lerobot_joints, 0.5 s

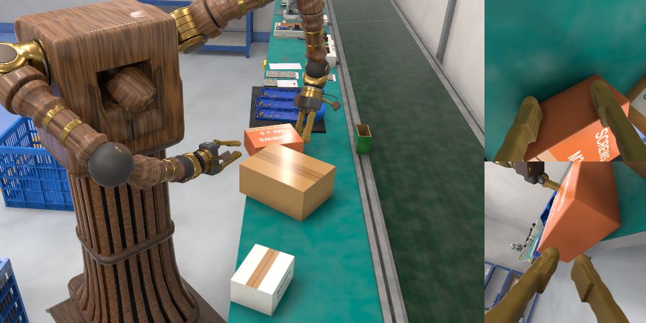R joints 66 -14 52 91 -69 31 -145, 180 298 38, -13 98 -12, 24 -9 -97, 16. L joints 134 43 -47 107 50 -45 -45, 249 503 41, 17 -41 -89, 85 -39 34, 56. Torso joints 348. Camera 1163 -498 772, -65 55 -52, 64 77 1
{"right_j1.pos": 66.3, "right_j2.pos": -13.5, "right_j3.pos": 51.5, "right_j4.pos": 90.9, "right_j5.pos": -69.0, "right_j6.pos": 30.5, "right_j7.pos": -145.2, "right_grip.pos": 16, "left_j1.pos": 134.5, "left_j2.pos": 42.8, "left_j3.pos": -47.0, "left_j4.pos": 107.5, "left_j5.pos": 50.2, "left_j6.pos": -44.6, "left_j7.pos": -44.8, "left_grip.pos": 56, "t1.pos": 347.8}

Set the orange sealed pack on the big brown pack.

{"right_j1.pos": 64.5, "right_j2.pos": -16.4, "right_j3.pos": 53.4, "right_j4.pos": 85.1, "right_j5.pos": -70.4, "right_j6.pos": 27.5, "right_j7.pos": -141.5, "right_grip.pos": 16, "left_j1.pos": 136.7, "left_j2.pos": 42.1, "left_j3.pos": -46.3, "left_j4.pos": 113.1, "left_j5.pos": 52.1, "left_j6.pos": -40.5, "left_j7.pos": -47.1, "left_grip.pos": 56, "t1.pos": 347.2}
